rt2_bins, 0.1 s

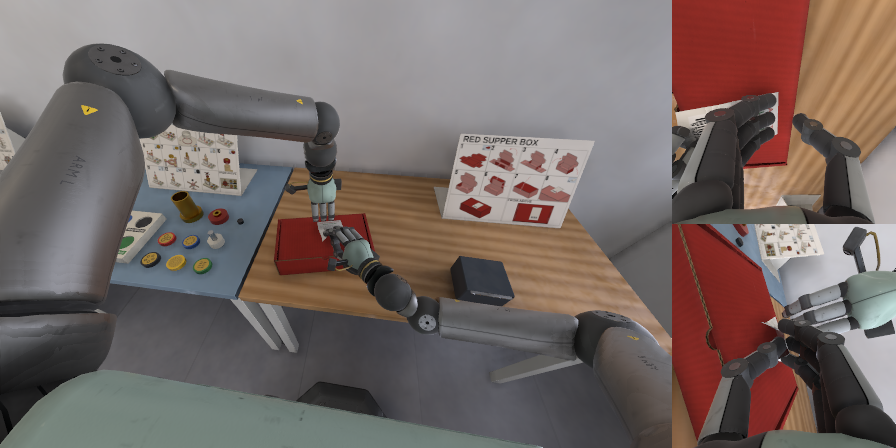R 532 73 132, 73 65 -18, 36 -15 92, 0, tips 0 -5 144, 23 3 146, 0 8 146, -23 2 146. L 623 122 132, 14 4 -99, 96 24 15, 20, tips 0 19 145, 23 -18 147, 0 -18 147, -23 -18 147. Base. Camera 133 10 632, 66 9 -75, 14 -99 0

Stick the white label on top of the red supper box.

0 127 128 126 127 132 128 255 128 128 128 128 128 128 128 128 128 128 128 128 128 126 122 128 128 128 214 128 128 128 128 128 128 128 128 128 128 128 128 128 128 128
